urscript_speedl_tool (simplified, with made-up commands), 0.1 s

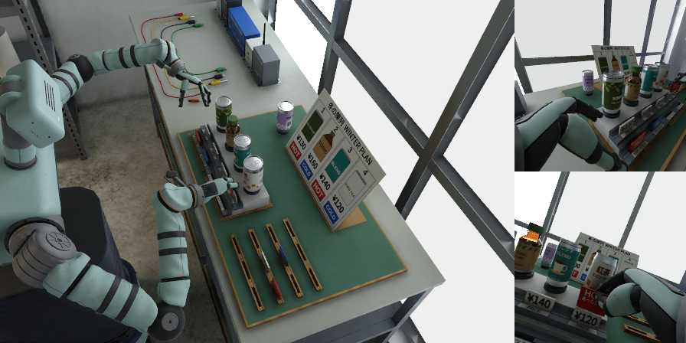R -48 984 739, 31 79 54, 89 -43 12, 0, tips 16 52 96, 18 63 107, 3 60 106. L -170 974 1078, 7 71 -70, -99 0 -10, 74, tips 13 5 105, 18 -80 107, 4 -84 106. Base. Camera 1089, 3 78 63, 100 -4 0

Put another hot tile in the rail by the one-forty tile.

right: speedl(in_tool([0.150, -0.111, 0.111, -0.19, -0.14, -0.10]), a=5)
right: rq_move(255)
right: set_thumb([0.000, 0.000, 0.000])
right: set_index([0.000, 0.000, 0.000])
right: set_middle([0.000, 0.000, 0.000])
left: speedl(in_tool([-0.004, 0.000, -0.001, 0.00, 0.00, 0.00]), a=5)
left: rq_move(19)
left: set_thumb([0.000, 0.000, 0.000])
left: set_index([0.000, 0.000, 0.000])
left: set_middle([0.000, 0.000, 0.000])
set_base([0.000, 0.000, 0.00])
